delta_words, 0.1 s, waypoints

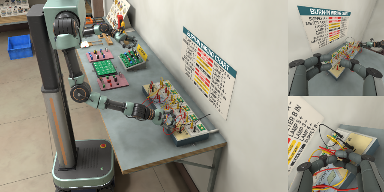R 176 1094 1257, 88 46 15, -22 66 -72, 0, tips 0 -6 129, 12 7 131, -12 0 129. L -63 874 1755, 82 33 -48, -51 0 -86, 18, tips 0 18 129, 12 -17 130, -12 -17 130. Base. Camera 1197, 0 59 81, 100 0 0

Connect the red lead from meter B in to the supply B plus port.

R right 18 up 4 away 9 tipleft 1t500507495i500492496m500496497 L right 0 tipaway 0t500501501i500500500m500500500 B500500500
